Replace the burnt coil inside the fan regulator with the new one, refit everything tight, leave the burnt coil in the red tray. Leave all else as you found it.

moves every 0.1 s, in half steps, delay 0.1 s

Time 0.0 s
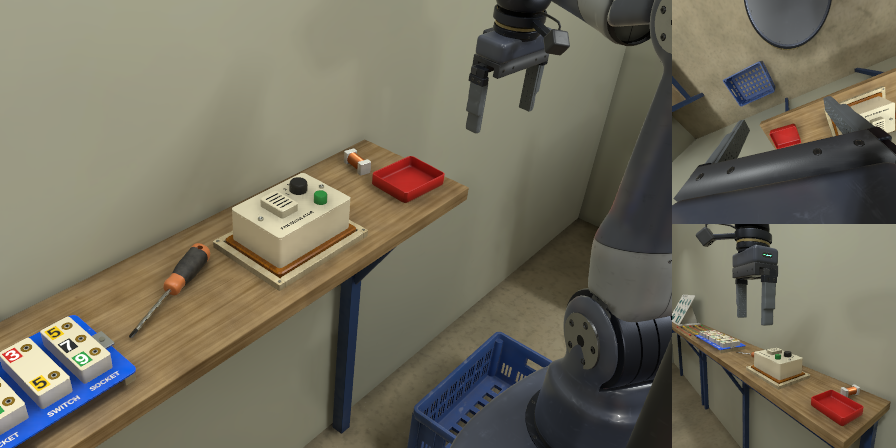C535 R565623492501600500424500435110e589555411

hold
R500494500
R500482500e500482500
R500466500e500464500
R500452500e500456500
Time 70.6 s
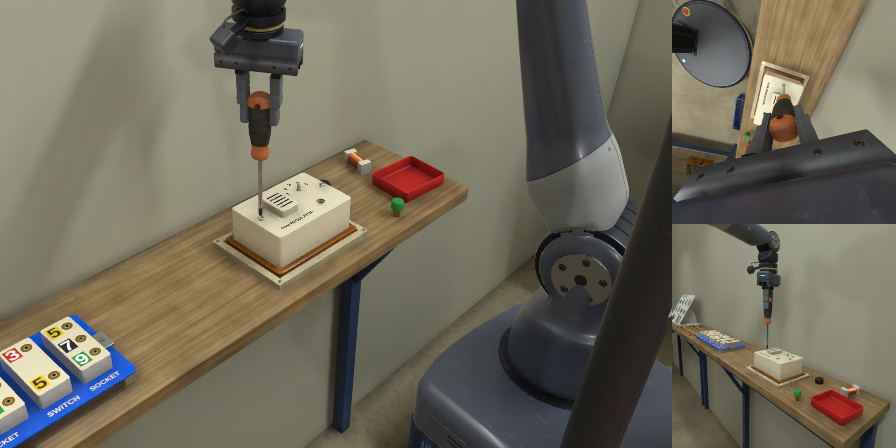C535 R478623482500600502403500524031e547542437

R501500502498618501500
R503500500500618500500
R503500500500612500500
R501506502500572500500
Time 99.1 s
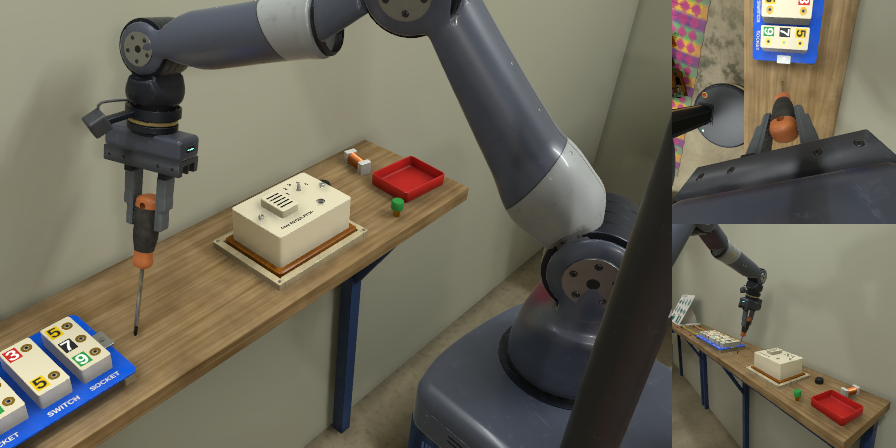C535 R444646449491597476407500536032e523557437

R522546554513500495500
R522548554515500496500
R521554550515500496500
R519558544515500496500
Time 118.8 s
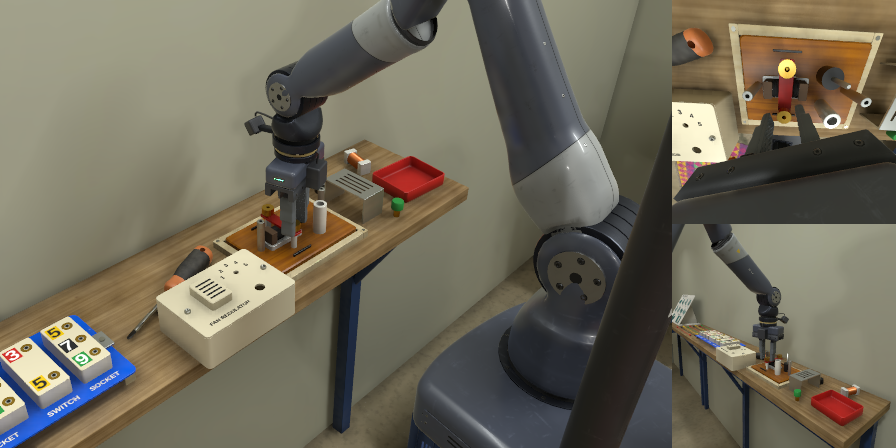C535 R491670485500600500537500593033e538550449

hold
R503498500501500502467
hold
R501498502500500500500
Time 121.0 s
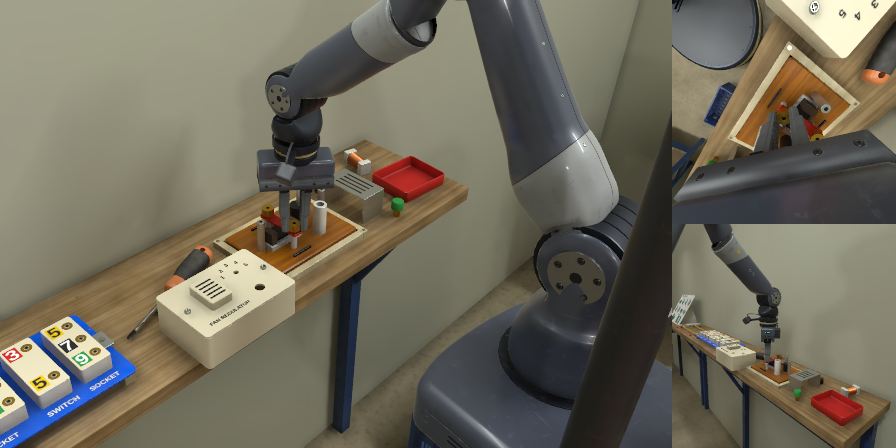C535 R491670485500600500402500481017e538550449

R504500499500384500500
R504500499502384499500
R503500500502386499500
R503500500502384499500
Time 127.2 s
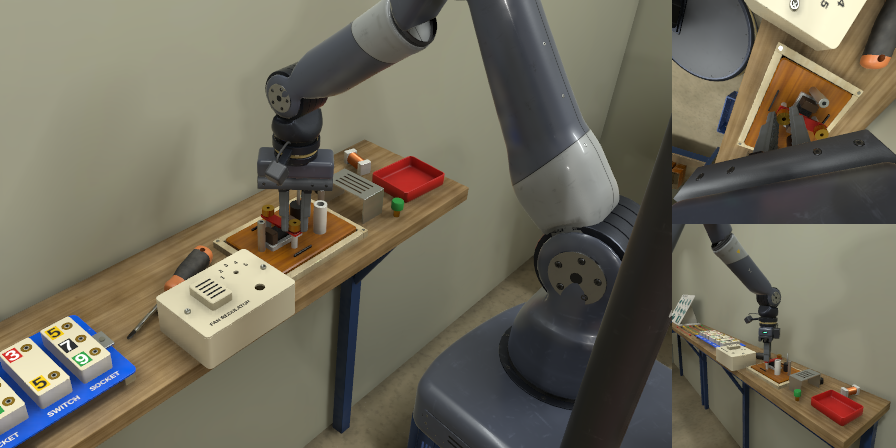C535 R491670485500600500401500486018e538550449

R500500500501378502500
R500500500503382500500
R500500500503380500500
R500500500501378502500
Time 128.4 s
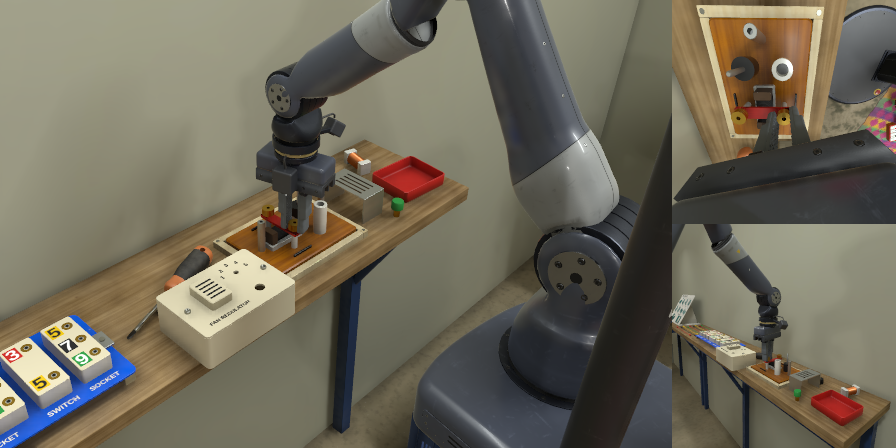C535 R491670485500600500591500459018e538550449

R500500500501386502510
R500498500501428502500
R502498499501474502500
hold
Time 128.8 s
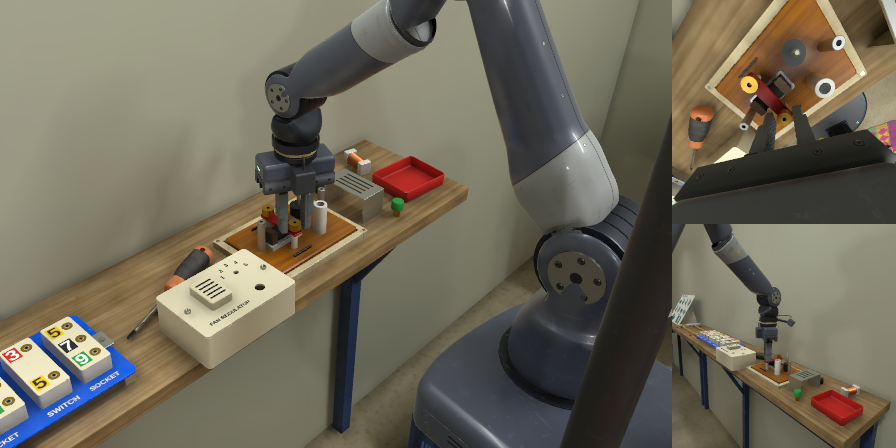C535 R491670485500600500591500542028e538550449

hold
hold
R503500500500550500500
R503500500500600500500
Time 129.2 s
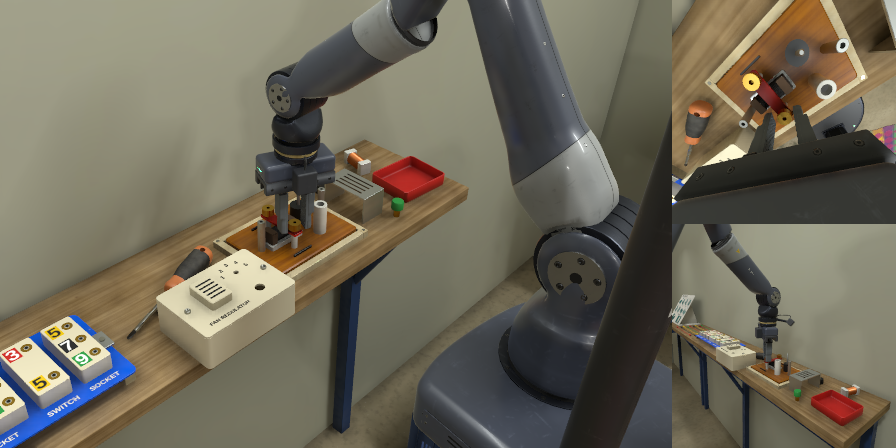C535 R491670485500600500590500544028e538550448

R503500500498620501500
R502498499498620501500
R502498499498622501500
R500498500497618500500
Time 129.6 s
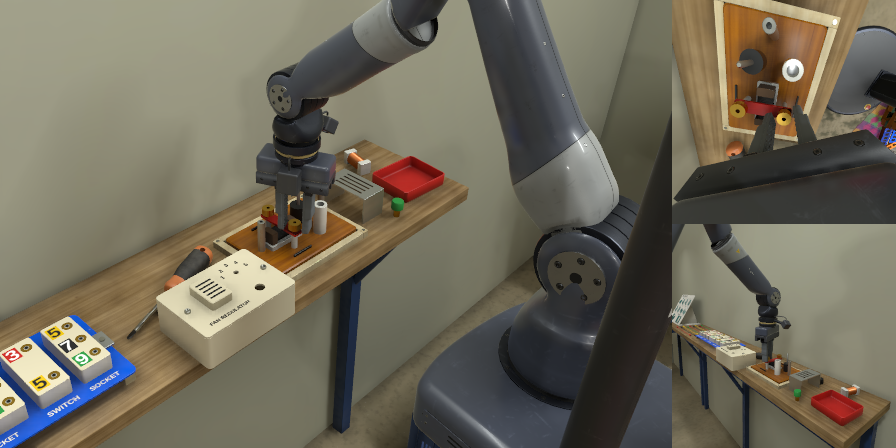C535 R491670485500600500594500465028e538550448

R501500502497620500500
R503500500500618500500
R503498500500620500500
R502498499498622501500
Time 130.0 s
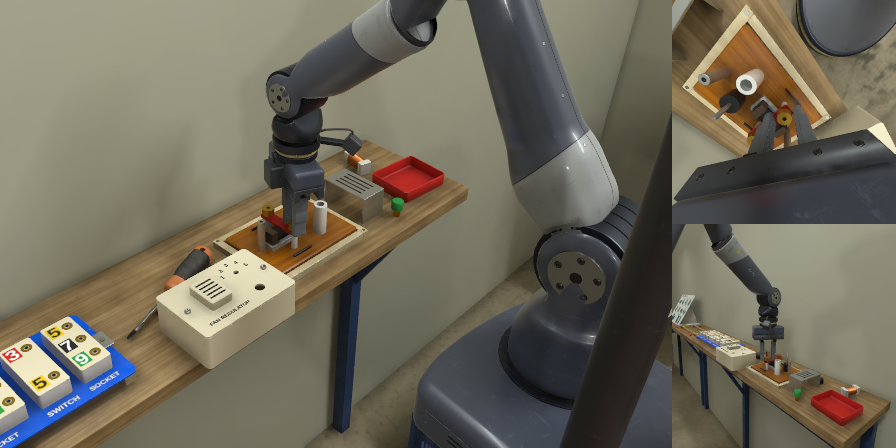C535 R491670485500600500542500409028e538550449

R502500499498622501500
R503500500498620501500
R503498500497620500500
R503498500497620500500
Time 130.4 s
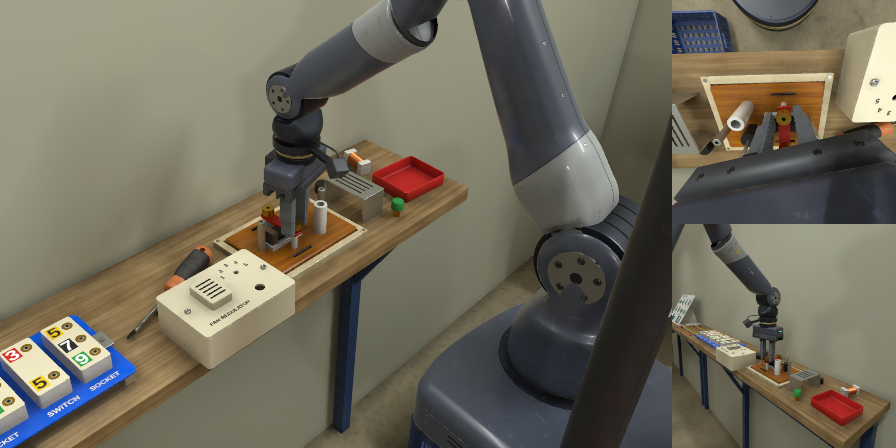C535 R491670485500600500455500411028e538550448

R502498499500620500500
R502498499500622500500
R502498499498620501500
R501500502498620501500
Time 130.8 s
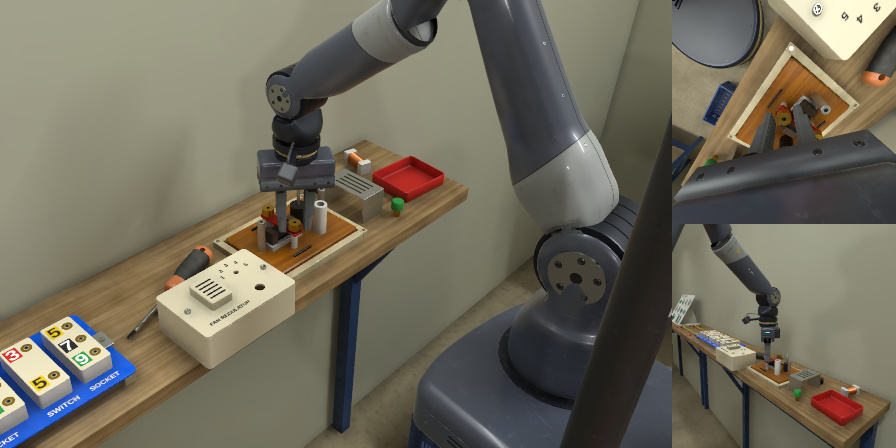C535 R491670485500600500400500490028e538550448

R503500500500620500500
R502498499500620500500
R502498499498622501500
R500498500498620501500
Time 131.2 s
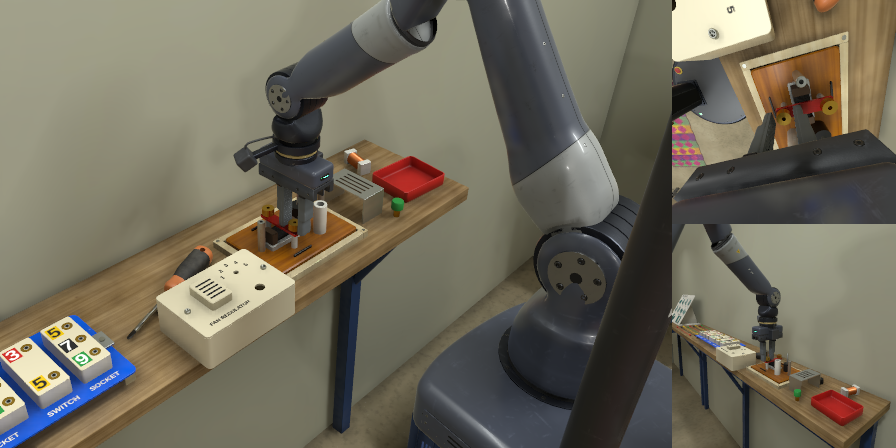C535 R491670485500600501430500572028e538550448

R503500500498618501500
R502500499500612500472
R503498500500572500500
R502498499500524500500
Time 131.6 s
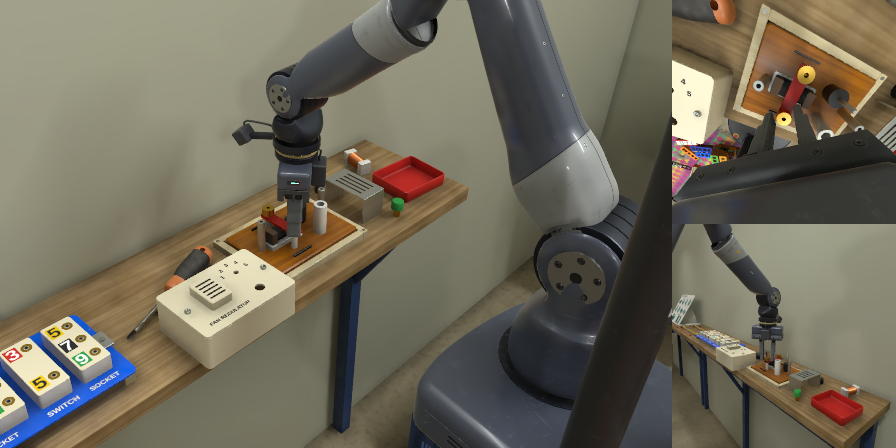C535 R491670485500600500511500599028e538550448

hold
hold
R503498500500500500500
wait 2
R502498499500450500500
R502498499500400500500
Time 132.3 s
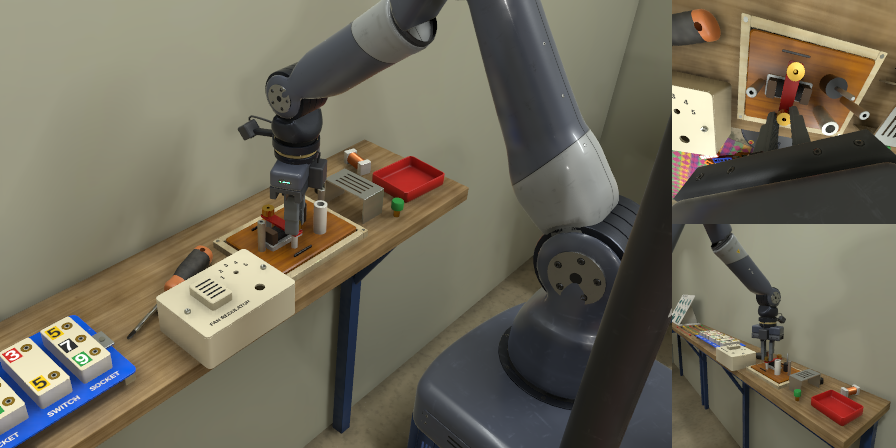C535 R491670485500600500522500598018e538550448

R503498500500384500500
R503498500500382500500
R503498500503380500500
R501498502503378500500
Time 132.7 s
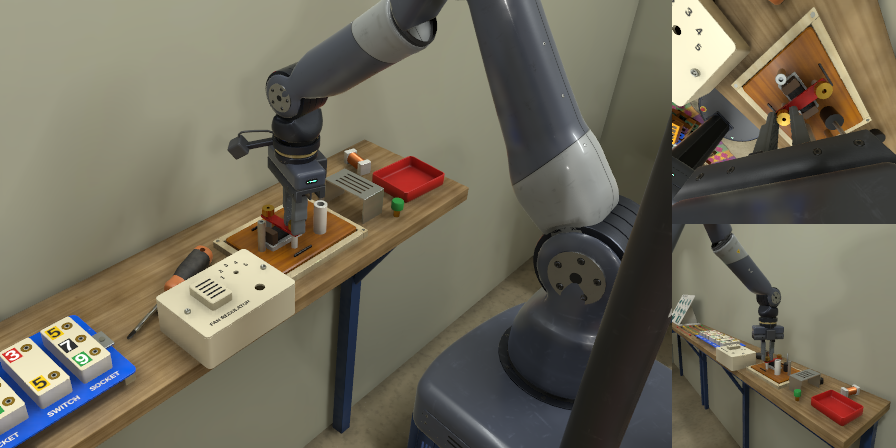C535 R491670485500600500445500584018e538550449

R501498502503378500500
R501498502503378500500
R501498502503380500500
R501498502501380502500
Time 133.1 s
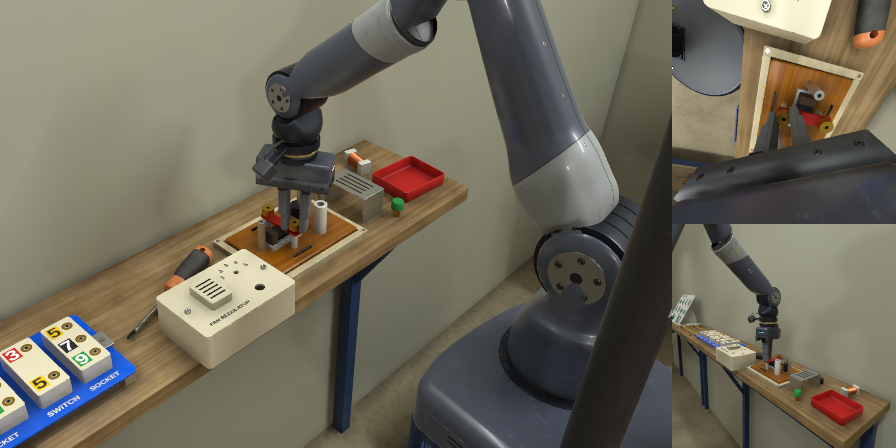C535 R491670485500600500400500508018e538550449

R500498500501380502500
R500498500501378502500
R500498500501378502500
R502498499501380502500
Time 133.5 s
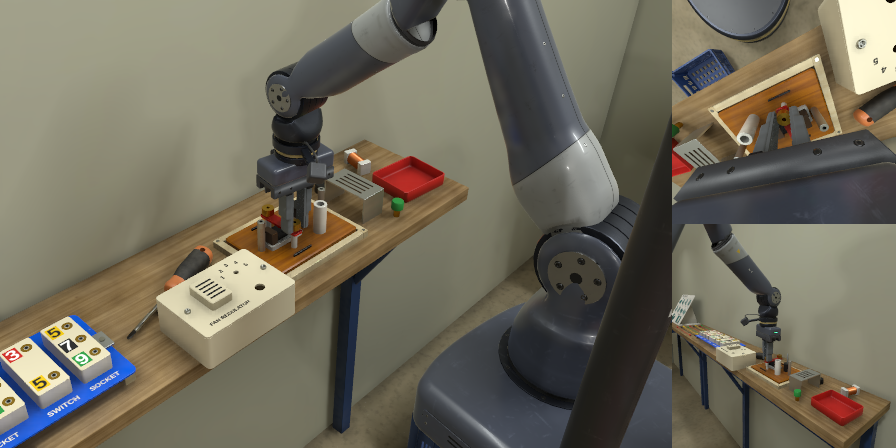C535 R491670485500600500431500428018e538550449

R502498499503380500500
R502498499503380500500
R502498499502380499500
R503498500502382499500
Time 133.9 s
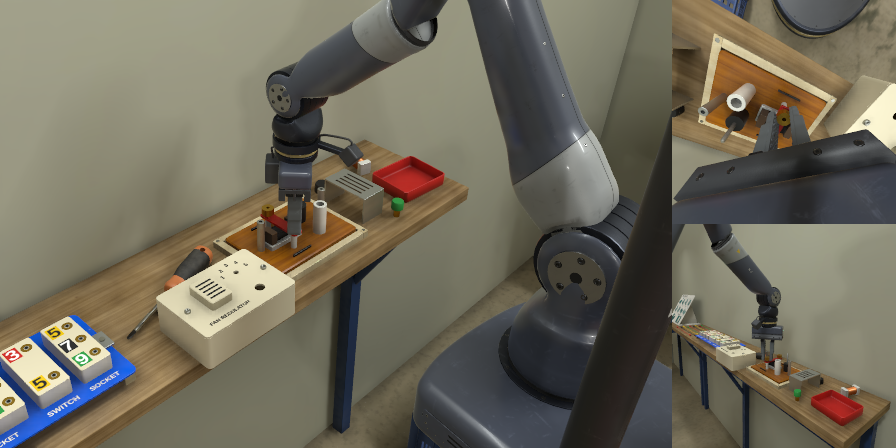C535 R491670485500600500514500401018e538550449

R502498499503378500500
R502498499501378502500
R502498499501380502500
R503498500503378500500
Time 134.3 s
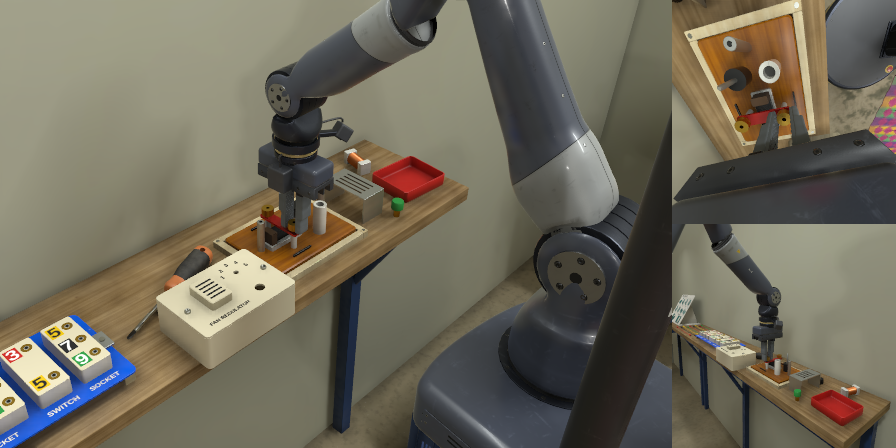C535 R491670485500600500586500448018e538550449

R503498500503378500500
R503498500501390502510
R503498500501432502509
R503498500501476502500
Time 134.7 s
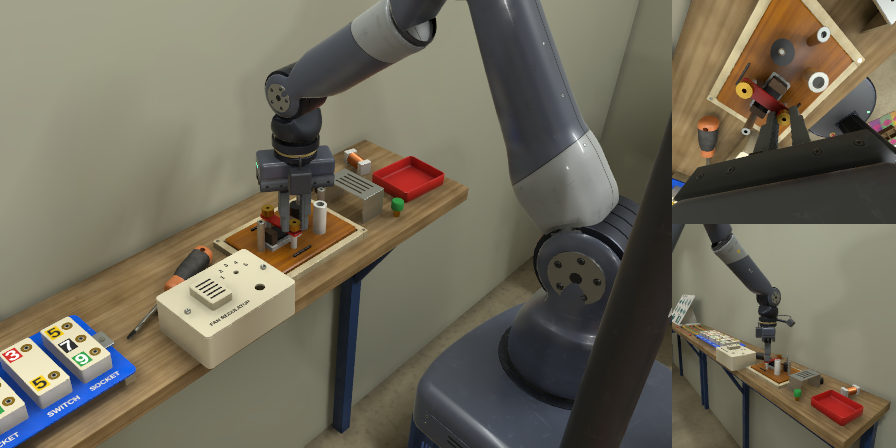C535 R491670485500600500594500533021e538550449

hold
R502498499500500500500
hold
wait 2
R501500502500550500500
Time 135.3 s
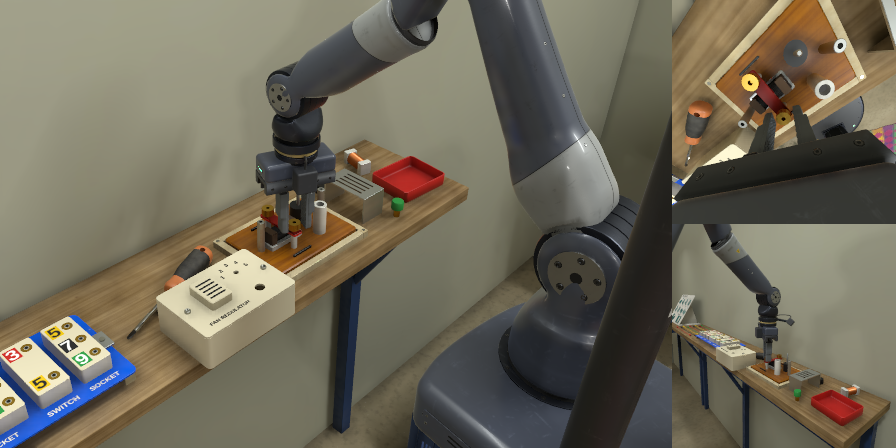C535 R491670485500600500590500544027e538550448

R501500502498600501500
R502500499498618501500
R502498499500620500500
R502498499500620500500
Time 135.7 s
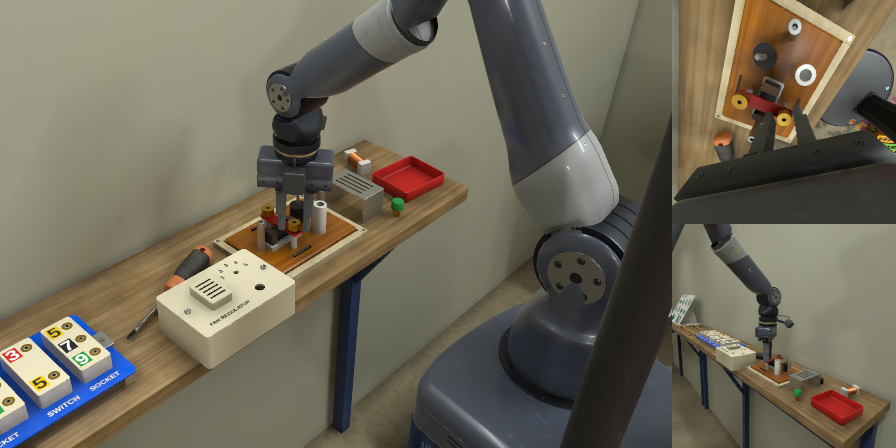C535 R491670485500600500599500487027e538550449

R502498499498620501500
R503500500498620501500
R503500500498620501500
R503500500497620500500
